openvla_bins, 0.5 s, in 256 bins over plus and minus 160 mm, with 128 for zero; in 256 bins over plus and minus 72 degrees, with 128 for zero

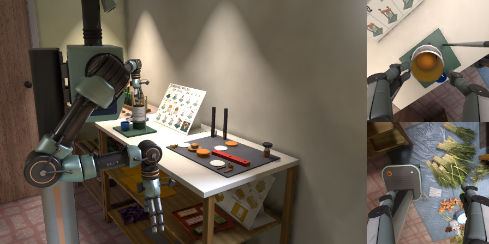R -107 326 1067, 2 98 21, 35 19 -92, 126, tips 0 -75 146, 12 74 147, -12 74 147. L -289 -133 2017, 7 97 24, -8 24 -97, 72, tips 0 45 146, 12 -44 147, -12 -43 147. Base. Camera 1426, 1 -96 -27

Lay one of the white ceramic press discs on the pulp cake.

128 128 128 128 128 128 255 128 128 128 128 128 128 128 128 128 128 108 123 128 128 128 145 128 128 128 128 128 128 128 128 128 128 128 128
